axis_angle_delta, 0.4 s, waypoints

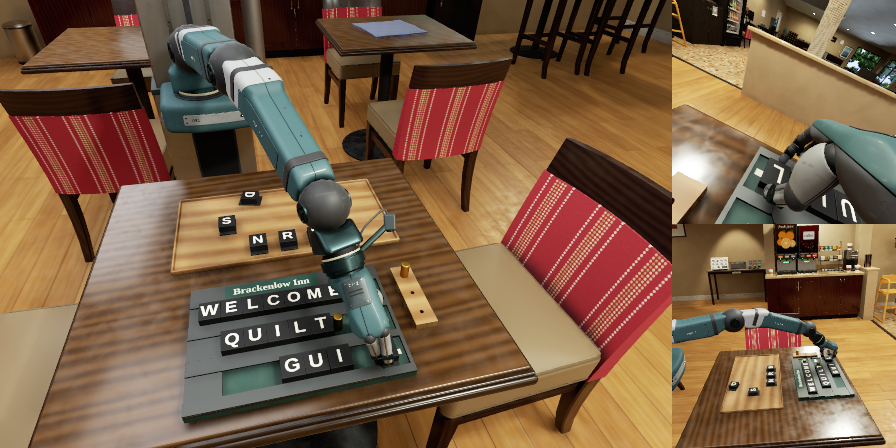R 854 193 793, 6 30 -95, 98 -19 0, 20, tips 15 22 124, 15 71 125, 7 43 67. Camera 1182 -1 1328, -74 25 -62, 32 95 1

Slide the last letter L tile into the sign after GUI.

position: -0.2 -2.6 0.0; rotation: -0.98 0.18 -0.07 1.2; gripper: 0.5; thumb: 0.1 0.6 -0.1; index: 0.1 -0.6 -0.1; middle: 0.0 0.0 -0.2
